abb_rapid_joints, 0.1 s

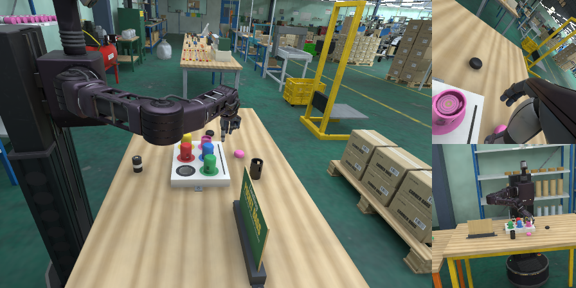R joints 90 52 -90 99 96 -53 -11, 528 -131 947, 0 0 -100, 57 82 0, 56, tips 12 5 105, 20 74 106, 5 74 105, -9 34 52, -18 33 48. Torso joints 621. Base. Camera 254 -876 1343, 27 83 -48, 96 -27 7
MoveAbsJ [89.5,51.7,-90.4,98.5,95.9,-52.9,-10.5], vmax, fine, tool0;
g_MoveTo 56.1;
Set_thumb [12.3,4.9,104.7];
Set_index [20.0,73.8,105.6];
Set_middle [5.0,73.5,105.3];
Set_ring [-8.5,33.9,52.0];
Set_little [-17.9,32.9,47.6];
Set_torso [620.7];
Set_base [0.0,0.0,0.0];

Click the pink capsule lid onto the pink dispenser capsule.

MoveAbsJ [85.9,47.2,-89.9,85.9,99.6,-51.7,-21.0], vmax, fine, tool0;
g_MoveTo 56.5;
Set_thumb [12.4,4.9,104.7];
Set_index [20.1,73.4,105.7];
Set_middle [5.0,74.5,105.1];
Set_ring [-8.5,33.8,53.4];
Set_little [-17.3,32.5,49.5];
Set_torso [618.7];
Set_base [-0.2,-0.1,0.0];
